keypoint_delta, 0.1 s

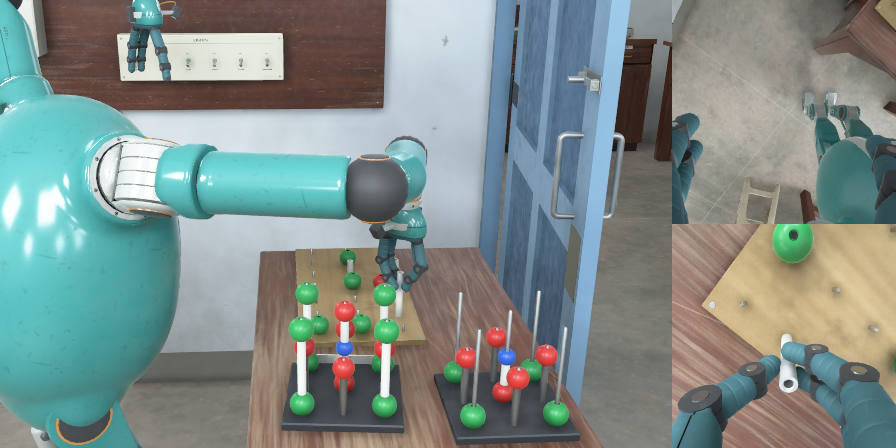R 122 587 1321, 0 100 0, -75 0 66, 2, tips 0 -11 146, 12 6 147, -12 11 147. L -397 268 1716, 0 100 0, 61 0 -79, 126, tips 0 75 145, 12 -74 147, -12 -74 147. Base. Camera 657, 0 34 94, 100 -1 0

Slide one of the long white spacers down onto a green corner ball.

R500500500497500503503500497t500506497i500497498m500495497 L500500500 B500500500
